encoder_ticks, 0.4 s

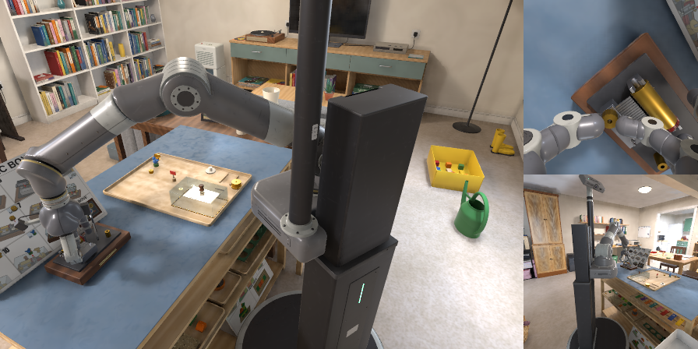R joints -75 54 -11 70 -8 67 50, 310 637 875, 0 0 -100, 99 -11 0, 11, tips 0 -19 159, 30 95 176, 0 15 160, -30 95 176. Torso joints 747. Base. Camera -539 561 1566, 72 -45 -54, -53 -85 0
1196,2657,1922,2847,1962,2809,2621,11,0,-19,159,30,95,176,0,15,160,-30,95,176,747,0,0,2048

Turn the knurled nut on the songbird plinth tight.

1197,2658,1923,2847,1961,2808,2616,23,0,-25,158,30,110,168,0,22,160,-30,110,168,747,0,0,2048
